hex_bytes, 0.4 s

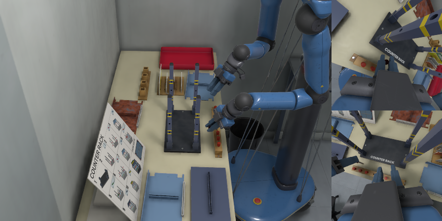R 213 1045 1436, -56 80 -21, -38 -3 92, 25. L 195 1128 1271, -54 81 20, -31 -42 85, 13. Base. Camera 1246, 0 63 78, 100 0 0

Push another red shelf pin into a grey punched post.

5955DFADEA14706562BCFA9D58780A5CA687581FFF800800800
